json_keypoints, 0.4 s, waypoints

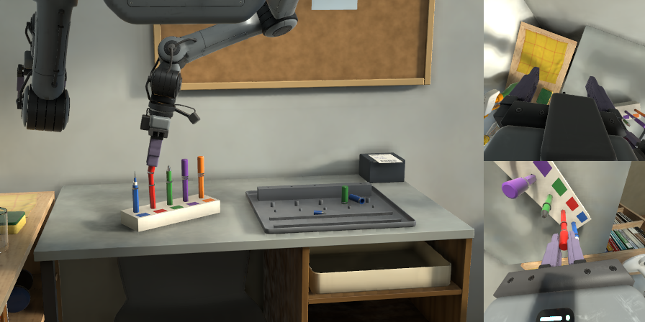R 321 74 168, 0 20 -98, -100 -1 0, 17. L 466 368 326, 40 19 -90, 17 -98 -13, 94. Base. Camera -1459 81 579, 96 -13 -23, -14 -99 0
{"right": {"points": [320.6, 49.8, 285.9, 339.2, 74.2, 168.4, 302.2, 73.7, 168.3]}, "left": {"points": [418.1, 346.1, 433.9, 476.1, 312.7, 319.1, 456.4, 424.0, 333.4]}, "base": [0.0, 0.0, 0.000]}

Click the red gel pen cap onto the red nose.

{"right": {"points": [320.6, 50.6, 284.1, 330.8, 74.0, 166.4, 310.6, 73.8, 166.3]}, "left": {"points": [417.7, 345.7, 434.1, 475.7, 312.4, 319.3, 456.2, 423.8, 333.7]}, "base": [-0.3, 0.4, 0.000]}
